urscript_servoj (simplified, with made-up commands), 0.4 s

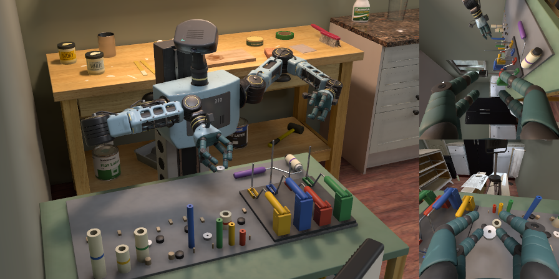R joints 115 63 -91 138 -128 85 -9, 499 -195 183, 89 -7 -46, -8 -100 1, 32, tips 19 -24 131, 19 24 131, -19 20 135, -19 -18 133. L joints 72 123 -79 124 10 59 81, 363 309 177, 49 -87 -1, -2 0 -100, 34, tips 18 26 131, 19 -25 130, -19 -25 131, -19 25 131. Torso joints 511. Base. Camera 1610 -910 950, -76 46 -46, 53 85 -1
right: servoj([2.0135, 1.0970, -1.5891, 2.4113, -2.2381, 1.4751, -0.1656])
right: rq_move(182)
right: set_thumb([0.019, -0.024, 0.131])
right: set_index([0.019, 0.024, 0.131])
right: set_middle([-0.019, 0.020, 0.135])
right: set_ring([-0.019, -0.018, 0.133])
left: servoj([1.2643, 2.1475, -1.3802, 2.1684, 0.1787, 1.0291, 1.4152])
left: rq_move(176)
left: set_thumb([0.018, 0.026, 0.131])
left: set_index([0.019, -0.025, 0.130])
left: set_middle([-0.019, -0.025, 0.131])
left: set_ring([-0.019, 0.025, 0.131])
set_torso([0.511])
set_base([0.000, 0.000, 0.0000])

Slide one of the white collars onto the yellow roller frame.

right: servoj([2.0332, 0.7067, -1.5890, 2.2642, -2.2216, 1.5360, -0.0157])
right: rq_move(183)
right: set_middle([-0.019, 0.010, 0.132])
right: set_ring([-0.019, -0.008, 0.131])
left: servoj([1.2648, 2.1487, -1.3792, 2.1686, 0.1790, 1.0307, 1.4162])
left: rq_move(175)
set_base([0.000, 0.000, 0.0002])
